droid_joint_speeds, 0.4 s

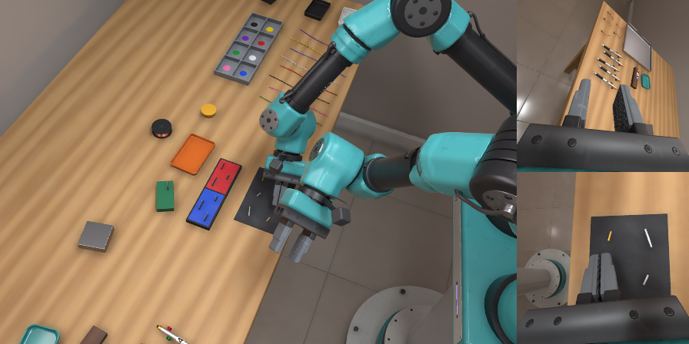R joints -9 52 97 46 35 60, 596 -10 25, 0 71 -71, 100 0 0, 2. L joints -20 33 128 -83 83 6, 555 226 229, 27 84 -47, 89 -3 45, 32. Camera 565 677 1079, 7 -58 -81, -97 -21 6

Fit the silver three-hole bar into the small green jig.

[-0.01, -0.02, 0.00, -0.01, 0.01, 0.02, 0.96, -0.02, 0.01, 0.02, -0.04, 0.01, 0.00, 0.66]
